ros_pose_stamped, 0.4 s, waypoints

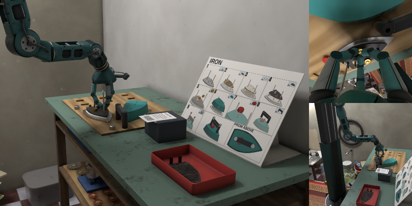R 410 194 59, 0 0 -100, -74 -67 0, 10, tips 0 -14 152, 10 6 151, -12 7 153. Base. Camera 238 -1181 440, 26 93 -26, 96 -27 1
pose: {position: {x: 0.4097, y: 0.1937, z: 0.0587}, orientation: {x: 0.915, y: -0.404, z: -0.002, w: 0.001}}
gripper: {position: 0.0098}
thumb: {thumb_x: 0.0000, thumb_y: -0.0138, thumb_z: 0.1523}
index: {index_x: 0.0099, index_y: 0.0057, index_z: 0.1513}
middle: {middle_x: -0.0125, middle_y: 0.0072, middle_z: 0.1526}
base: {forward: 0.0000, left: 0.0000, turn_left: 0.000}

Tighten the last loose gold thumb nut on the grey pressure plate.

pose: {position: {x: 0.4089, y: 0.1927, z: 0.0626}, orientation: {x: 0.901, y: -0.434, z: 0.000, w: 0.000}}
gripper: {position: 0.0124}
thumb: {thumb_x: 0.0000, thumb_y: -0.0141, thumb_z: 0.1531}
index: {index_x: 0.0126, index_y: 0.0076, index_z: 0.1531}
middle: {middle_x: -0.0121, middle_y: 0.0066, middle_z: 0.1524}
